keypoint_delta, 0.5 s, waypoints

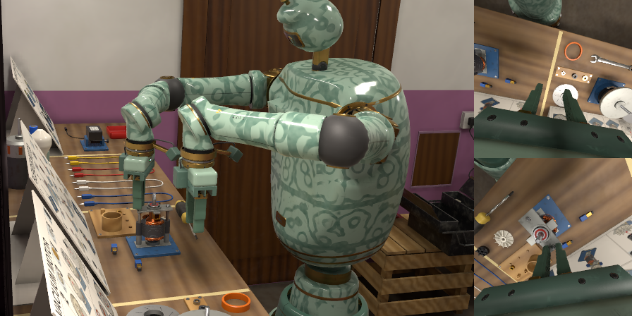R -190 565 1426, 0 100 0, -10 0 -100, 12. L -48 512 1208, 0 100 -1, 34 -1 -94, 41. Base. Camera 682, 2 30 96, 100 -7 0

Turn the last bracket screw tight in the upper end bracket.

R500500500486501502513501496 L500500500 B500500500
